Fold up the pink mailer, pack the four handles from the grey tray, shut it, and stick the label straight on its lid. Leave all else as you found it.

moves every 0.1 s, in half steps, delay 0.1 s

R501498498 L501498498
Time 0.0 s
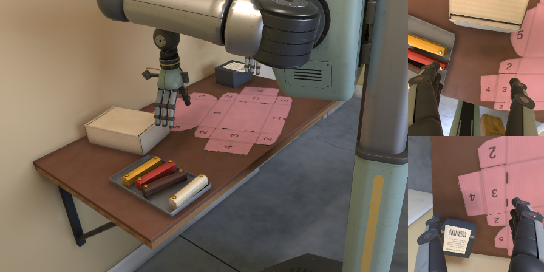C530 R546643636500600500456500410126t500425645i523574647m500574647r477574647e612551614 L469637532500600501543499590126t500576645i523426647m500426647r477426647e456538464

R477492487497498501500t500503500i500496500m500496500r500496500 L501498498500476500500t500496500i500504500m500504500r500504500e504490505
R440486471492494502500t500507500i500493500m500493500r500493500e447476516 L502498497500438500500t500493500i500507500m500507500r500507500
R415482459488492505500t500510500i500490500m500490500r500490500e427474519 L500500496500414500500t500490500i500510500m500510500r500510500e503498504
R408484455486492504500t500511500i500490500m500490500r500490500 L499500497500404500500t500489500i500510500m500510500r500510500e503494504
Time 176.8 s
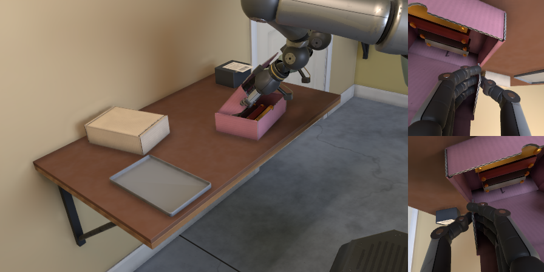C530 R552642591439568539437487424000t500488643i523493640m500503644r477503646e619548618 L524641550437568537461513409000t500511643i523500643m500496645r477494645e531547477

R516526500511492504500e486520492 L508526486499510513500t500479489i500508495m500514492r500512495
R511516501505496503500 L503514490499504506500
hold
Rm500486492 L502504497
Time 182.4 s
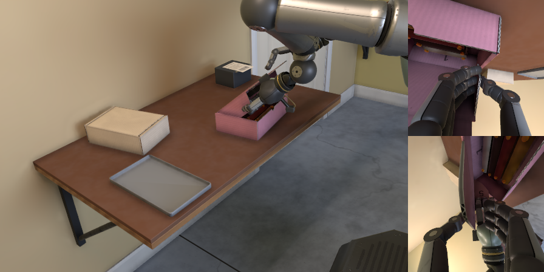C530 R550625565416549476555577466032t500474645i523524646m500524646r477524646e657563639 L525645548433562541454510412000t500511644i523501642m500496644r477494646e531553480

L500502496498500499500t500481490r500509496
R501498498t500504500i500496500m500497500r500497500e492492498 L508502491496502500500t500491496i500503498m500508496r500505498
R501496498t500505500i500495500m500495500r500496500e498490499 L512500486493504501500t500501500i500499500m500500501r500501500
Rr500496500 L511500485492506502500m500499500r500499500
R501498498t500505500i500495500m500495500r500496500 L504500489492508502500r500499500
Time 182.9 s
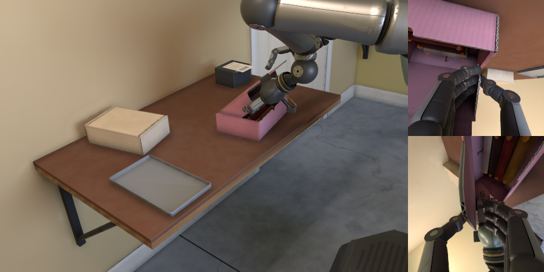C530 R550625565416549476555577466028t500477645i523521647m500522646r477522646e656562639 L526645547433562541453507412000t500512644i523500643m500496645r477494646e531552481

Rt500505500i500495500m500495500r500496500 L502496492491508504500t500500499i500499500m500499500r500499500
Ri500495500r500496500 L503496490491508504500t500501500i500498500m500499500r500498500
Rt500505500i500495500m500495500r500496500 L510490487491506500500t500505500i500493501m500494500r500494500
Rt500499500i500495500m500495500r500496500 L519480483491504495500t500510500i500485502m500486500r500488500
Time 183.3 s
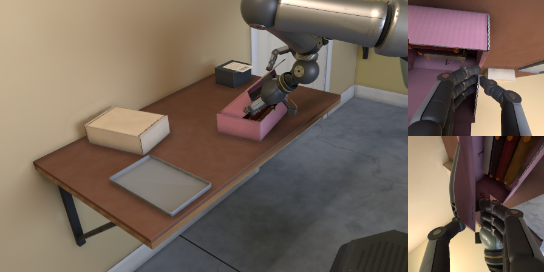C530 R550625565416549476555577466018t500481645i523516647m500517646r477518646e657562639 L527645545434563541447500415002t500514644i523499643m500494645r477492646e531552479

Ri500495500r500496500 L529470477491502491500t500513501i500481503m500483500r500486501e507458495
Ri500495500m500495500r500496500 L532466472492500489500t500514501i500481503m500483501r500485501e514436496
Ri500495500m500495500r500496500 L524472461493500492500t500514501i500483502m500486501r500486501e507448479
Ri500495500m500495500r500496500 L509480448495500493500t500514500i500485501m500488501r500487500e489484441
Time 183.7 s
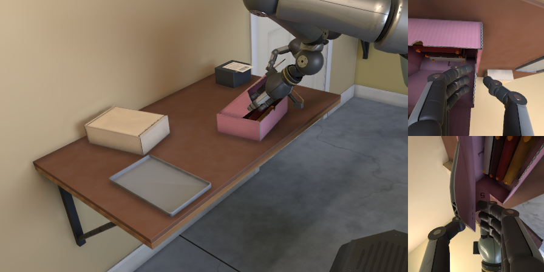C530 R550625565416549476555577466014t500481645i523510647m500512646r477514646e656561639 L532640541439569538446498416029t500524645i523481646m500478646r477479647e533542478

Ri500495500m500495500r500496500 L486488435501498487500t500514500i500486500m500488500r500487499
Rm500495500r500496500 L467494429504498481500t500513500i500487500m500488500r500488500
Rr500495500 L456496434506500476500t500513500i500487500m500488500r500488500
Rr500495500 L452496446508500473500t500513500i500487500m500488500r500488500
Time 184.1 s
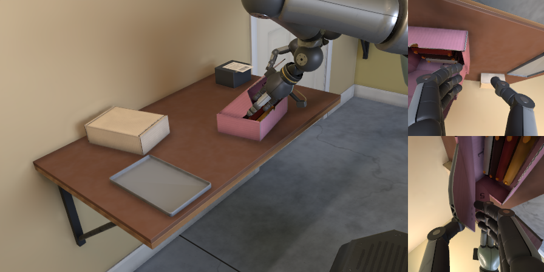C530 R550625565416549476555577466009t500480645i523505647m500506647r477509646e656561639 L530637528445575537446502416058t500539645i523465646m500464646r477464646e529542454

Rt500503499i500499499r500500499 L443496459508500470500t500513500i500487500m500488500r500488500
Rt500511496i500495498m500496498r500497498 L432500478509504468500t500510500i500490500m500490500r500490500
Rt500520491i500490495m500491495r500493496 L424502501509506464500t500506500e520522440
Rt500527486i500487493m500487493r500488494 L417506522509508464500t500502500e501510494
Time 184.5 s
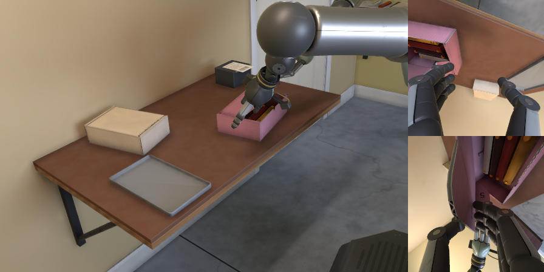C530 R550625565416549476555577466004t500481645i523503646m500503646r477506646e656561639 L518637519463583542448519417085t500553645i523450647m500450647r477450647e534551420

Rt500522488i500487493 L417508538508510465500e485504535
Rt500522489i500487493m500487494 L425510545506510464500
L432508551508512465500
L446510559509516468500
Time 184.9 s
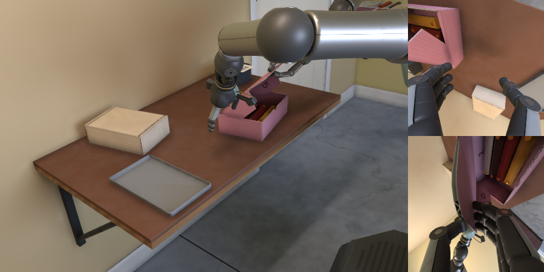C530 R550625565416549476555577466000t500487643i523501645m500502645r477502644e656561639 L500639526489587549450538422089t500554645i523447647m500448647r477447647e532552424

L464510569510520474500
L480510581511524476500
L492510587512528479500
L498512593512528482500
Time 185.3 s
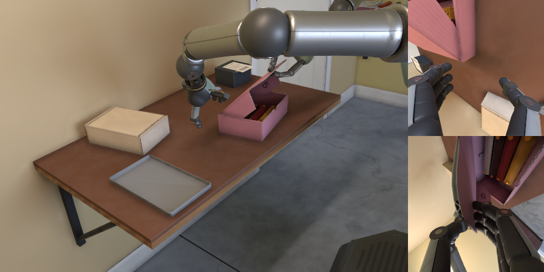C530 R550625565416549476555577466000t500487643i523501645m500502645r477502644e656561639 L491641541516583554449554433089t500555645i523447647m500447647r477447647e527557444

L503512593513528484500
L511510591512524486500
L522510588510520487500
L534508583508514491500
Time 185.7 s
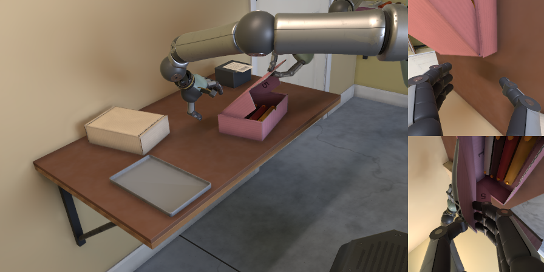C530 R550625565416549476555577466000t500487643i523501645m500502645r477502644e656561639 L492644561538574556444566450090t500555645i523447647m500447647r477447647e528565473

L547508579505508496500
L557508575
L565508573502500501500
L566506571
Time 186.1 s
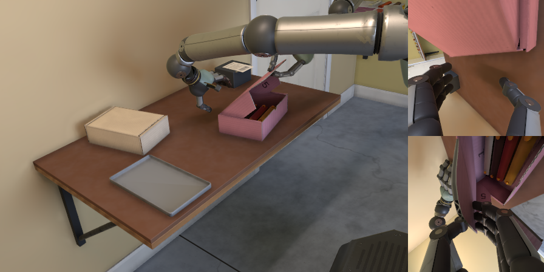C530 R550625565416549476555577466000t500487643i523501645m500501645r477502644e656561639 L502647580545570555443570457090t500555645i523447647m500447647r477447647e534572491

L554504555500500500500
L530502528
hold
hold
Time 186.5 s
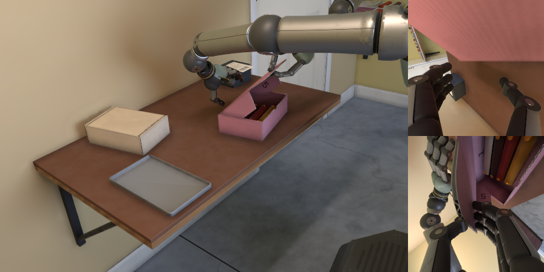C530 R550625565416549476555577466000t500487643i523501645m500501645r477502644e656561639 L512648592546570555443570457090t500555645i523447647m500447647r477447647e537573497

hold
hold
L503498495
Rt500521490i500486493m500487493 L502496492
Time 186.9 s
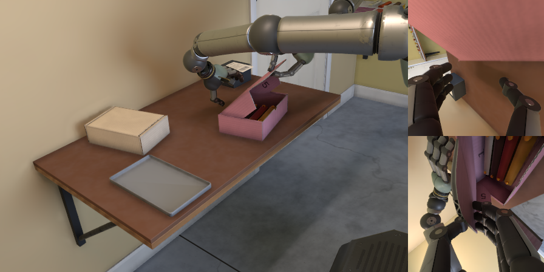C530 R550625565416549476555577466000t500487643i523501645m500501645r477502644e657561639 L512648592545570555443570457090t500555645i523447647m500447647r477447647e537573497

L501496494
hold
hold
R502496497502498501500 L516504488502494497500
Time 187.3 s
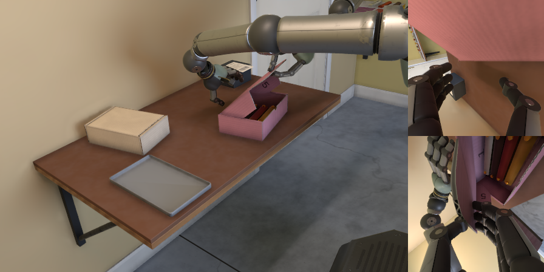C530 R550625565416549476555577466000t500487643i523501645m500501645r477502644e657561639 L512648591545570555443570457090t500555645i523447647m500447647r477447647e537573496

R505492496504496505500 L528508479501490494500e471498445
R506492494506494510500 L528506474500490496500e474500444
R507496495508496514500 L524500481501494498500e484504463
R508502498512498520500 L518500487501496498500e492506477
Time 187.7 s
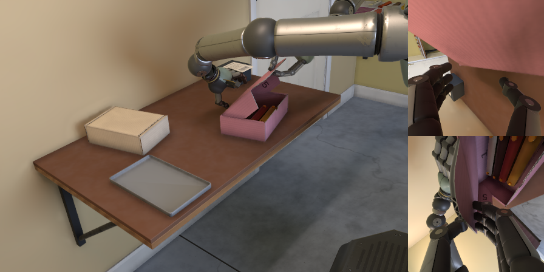C530 R551624564415547475553579469000t500486643i523501646m500501645r477502644e658562639 L516649588544569558448572454090t500555645i523447647m500447647r477447647e532572486

R507508495516498529500 L512500491500498500500
R507510495518500533500i500485492r500494497 L507500495
R506512497518500533500 L506500497
R503512499520500534500 L502496497501498498500
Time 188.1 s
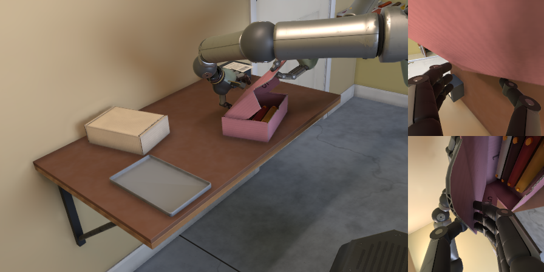C530 R552625564408533478538590479000t500486643i523502646m500501645r477500643e661574640 L519650587543569559449572453090t500555645i523447647m500447647r477447647e531573482

R502512501521500537500i500483491r500496499 L500496496499496497500
R499510502521502537500 L499498497500496496500
R497508501520502534500t500522488i500481489r500498499 L501498498502496497500
R495506502519500531500 L501498498501496498500
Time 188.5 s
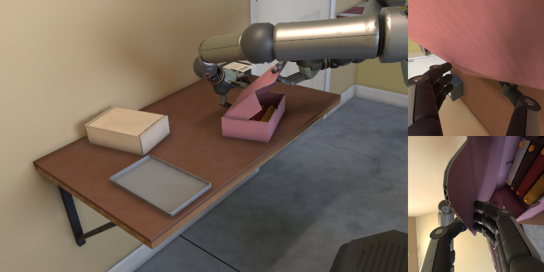C530 R552628564403513481515599491000t500485644i523504647m500501645r477499643e660590637 L518649587543568560451573452090t500555645i523447647m500447647r477447647e530573481

R495506502517500528500i500479488r500499500e480538482 L501498498499498497500
R497508501515502527500 L501498498499498497500
R496510503515502522500r500500501
R495510502512500516500
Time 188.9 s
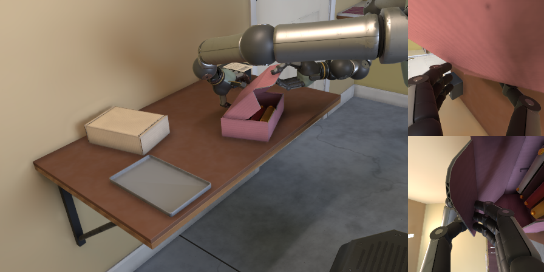C530 R551629565402495481494600502000t500485644i523505647m500501645r477498643e657599633 L518649587543567561454574451090t500555645i523447647m500447647r477447647e530574480

R495510502509500512500 L502498497501498498500
R495510502507502508500
R495510502505502507500 Lt500500499
hold
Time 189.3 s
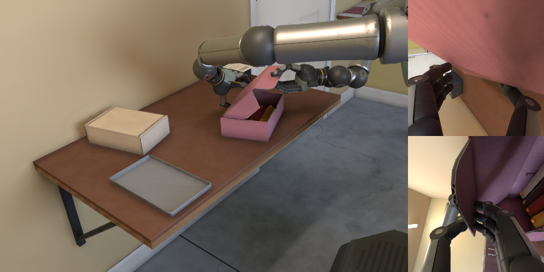C530 R551631565403487480485599508000t500486643i523504646m500501645r477499644e656603631 L518649587543566561455575451090t500555645i523447647m500447647r477447647e530575480

Rr500497498 L502500497
hold
hold
R497508501497498494500t500516492i500485492m500491495r500498499 L500498496497494501500
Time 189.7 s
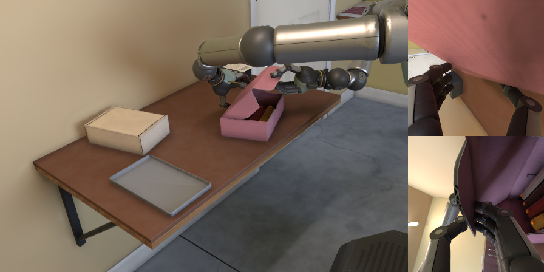C530 R550632565403485480482598509000t500486643i523503646m500501645r477500644e655604630 L518649587543566562455575452090t500555644i523447647m500447647r477447647e530575480

R497514501495496488500t500506498i500495498m500497499r500499500 L498498495499488502500
R498518499494496485500t500499500i500501500m500501500r500499500 L498498492498488503500t500500501
R499522497492496482500i500503501r500500499 L498500492498492503500
R501526498490498476500i500504501m500502500e500478509 L501500494497496505500
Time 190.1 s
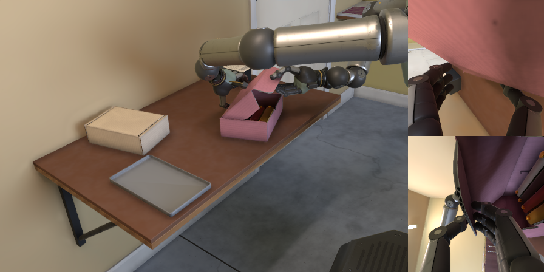C530 R550634565403491477489599505000t500483644i523501645m500501645r477502645e656602632 L517649586537567564456573448090t500555645i523447647m500447647r477447647e529575476

R504526497489500471500t500502499r500501499e500472512 L506502494496498507500
R504528497486502467500t500501499i500504500m500504500r500503500e502470513 L507502495496502507500
R505530496486502464500t500497499i500509500m500510500r500511501 L508502493496506507500
R507532495486504463500t500492500i500516500m500517501r500520502 L510504494495508509500
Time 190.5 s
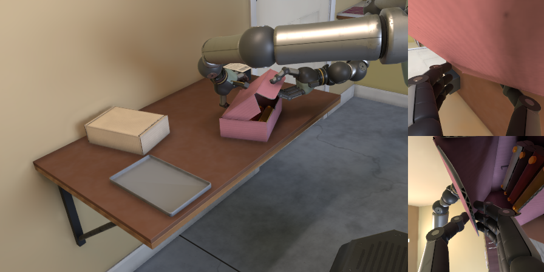C530 R551639564403508477509599496008t500478644i523505646m500504645r477505644e657597634 L517649586534570563452570447090t500555645i523447647m500447647r477447647e529573475

R507534495487506461500t500488500i500517500m500518501r500523501 L510504494494508510500
R507532495489508462500t500487500i500515500m500516501r500519501 L512504495494506510500
R509530496491508463500t500490500m500510501r500508501 L512504495494506510500
R508528498492508466500r500501501 L513504493496504511500t500500499
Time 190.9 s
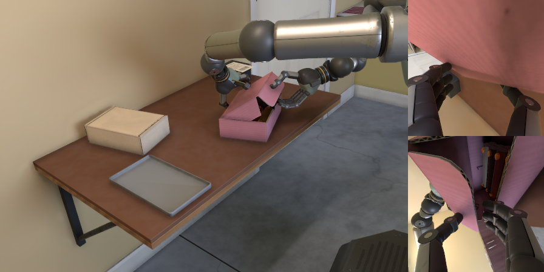C530 R554646563407530479533593486041t500464644i523523646m500523646r477528646e658592636 L518650586531575559443564448090t500555645i523447647m500447647r477447647e529571477

R504526500492508470500 L513506493497504510500
R503526502493510471500t500500501 L513506493497504510500
R503524502494508474500t500501501r500499500e476466502 L513506493495502509500
R501518503497506480500t500502502 L511506492497500505500
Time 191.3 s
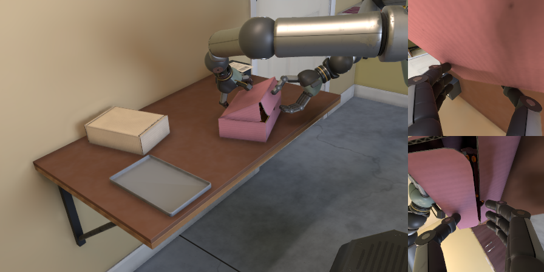C530 R556651562413546482549585480046t500462644i523526646m500526647r477527647e656587637 L518651585526578557436559450091t500556644i523446646m500447647r477447647e529569477

R500512504499506486500 L510504494498500503500
R497508505t500501502
R495506504498502495500 Lt500498501
hold
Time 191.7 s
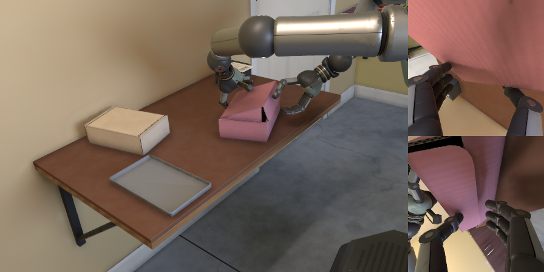C530 R557652562416552483554581478041t500467645i523526646m500526647r477527647e653584637 L519651585524579557434556450091t500556644i523447647m500447647r477447647e529568476

Lt500497501
Rt500496501
R495498504t500495501 L507502495498496495500
R494494503t500494501 L506502494499494490500t500496501
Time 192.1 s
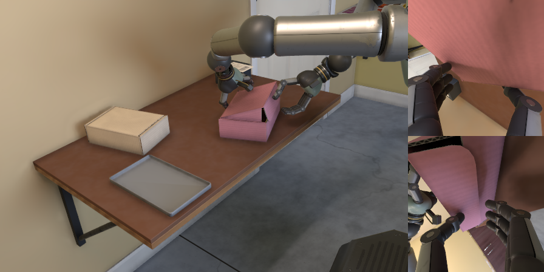C530 R557652562416552483555581478039t500469645i523526646m500526647r477527647e653584637 L519651585524579557434556450091t500556645i523447647m500447647r477447647e529568476

R494490503 L506502494499492490500
R493488505t500492502 L506500494500492491500
R491488504 L506500494501492489500
R491488504t500491502 L506500494500492488500
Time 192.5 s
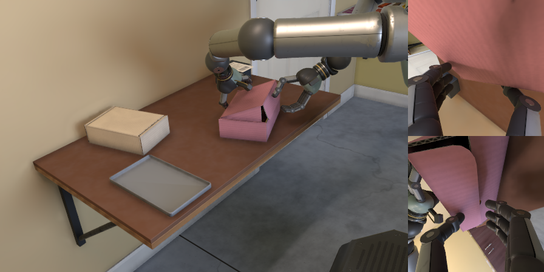C530 R556650562417552483555580478040t500469645i523526646m500526647r477527647e653582637 L518650585525577559439560448090t500555645i523447647m500447647r477447647e528569475

R490490506 Lt500497500
R489492508t500492501
R487492507
R489494508
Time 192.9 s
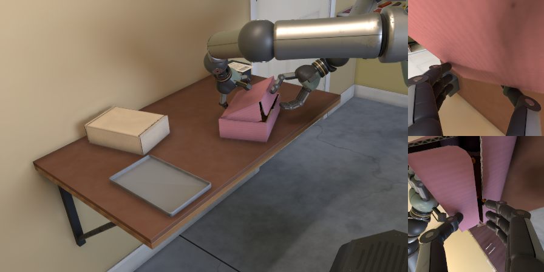C530 R555647562416552483555581478043t500466645i523526646m500526647r477527647e653580637 L517650585526576559441561447090t500555645i523447647m500447647r477447647e528570475

hold
R493500505t500495500
hold
R495502504t500496500
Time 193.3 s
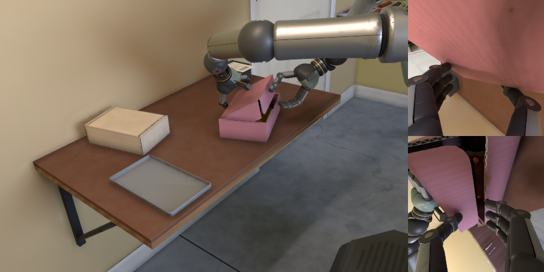C530 R554647562416552483555581478044t500465645i523526646m500526647r477527647e653579637 L517650585526576560442562447090t500555645i523447647m500447647r477447647e528570475

hold
hold
Rt500497501
hold
hold
Rt500498501 Li500501500
hold
hold
Rt500498501 Lt500496500
hold
Rt500498501
hold
Rt500498501
hold
Rt500499501
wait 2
R498512503500502500500 L512504495497498501500i500502501
R499520502502502501500 L512504495497498505500t500497500
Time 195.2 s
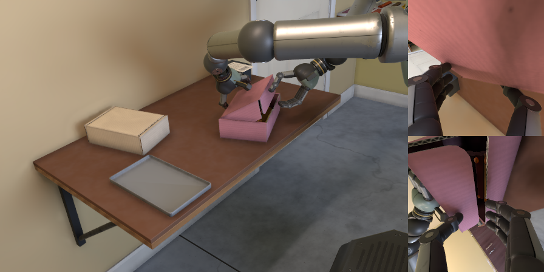C530 R554646562416552483554581478042t500466645i523526646m500526647r477527647e653579637 L517650585526576560441561447089t500554645i523446646m500447647r477447647e528570475

R501522503501502503500 L515504494499500506500
R501522503501502503500 L515504494499500506500i500502500
R501522503503502504500t500497501 L513504493496500507500
R501522503503502504500t500496501 L513506493496500507500
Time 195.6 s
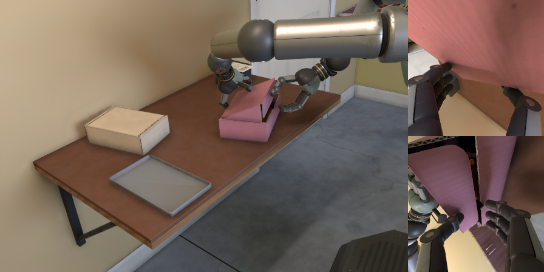C530 R555650562414549484551583479041t500468645i523526646m500526647r477527647e654584637 L518651585521578559437558448089t500554645i523447647m500447647r477447647e528569474

R501522503501502503500 L512506495497500505500
R499518502501502503500 L512504495497500505500t500498500
R499512502t500495501 L512504495
Li500501500
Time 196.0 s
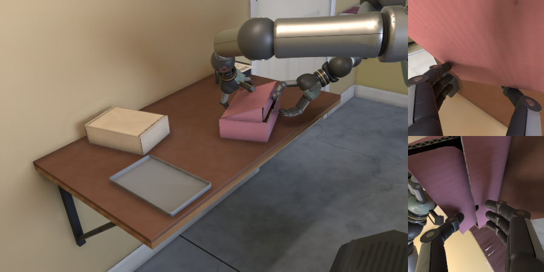C530 R555654562413546484548585479041t500468645i523526646m500526647r477527647e654589636 L518651585518579558434554447089t500554645i523447647m500447647r477447647e528568473

R496502503t500494501
Re490488501
hold
Rt500494500
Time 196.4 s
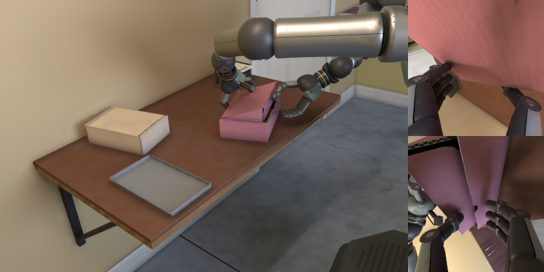C530 R555655562413546484548585480041t500467645i523526646m500526647r477527647e654589636 L518651585518579558434554447089t500554645i523447647m500447647r477447647e528568473

hold
Lt500499500
R499500502 L509504496497500501500
R503502502 L507504495
R507502499 L506504494498500503500
R510502499t500495501 L506506494497500505500
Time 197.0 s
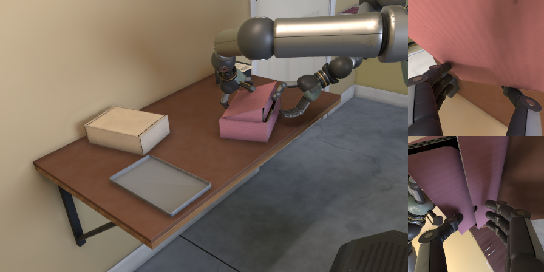C530 R556655562413546484548585480042t500466644i523526646m500526647r477527647e654589635 L518651585518579558434553447089t500554645i523447646m500447647r477447647e528568474

R515502497 L505506496496500507500
R521500496t500496501 L505506496495502509500
R525494496500500496500t500499501 L505508496494502510500t500500501i500504501
R529488502498500492500t500504500e535490511 L504508497493502512500i500505501
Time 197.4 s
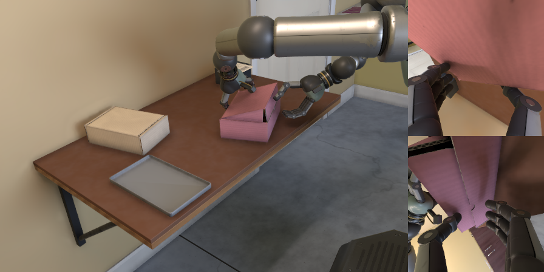C530 R559655561413546485549585479046t500462645i523526646m500526647r477527647e655591636 L518652584515581557432550447089t500554645i523444646m500447647r477447647e528567474

R527480513496498486500t500506500e541468516 L504508497493502512500t500501500i500506501
R526476524495498481500t500506499e535442520 L505506498492500514500e504484521
R522470531495498476500t500505500 L504508497492500514500i500507501
R520470534494498474500t500504500 L504508497492500514500i500507501
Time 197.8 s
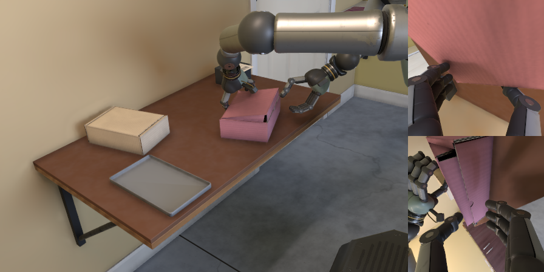C530 R564652564418554483557579478042t500466645i523526646m500526647r477527647e663584639 L519653584509584553428542445089t500554645i523444646m500447647r477447647e529565476

R521470537494500474500t500504500 L502508497494500515500i500508501
R522470535494500474500 L502508497494500515500
R519474531495500476500 L502508497493500512500i500508501
R512478523496500482500 L502506497493500512500i500509501
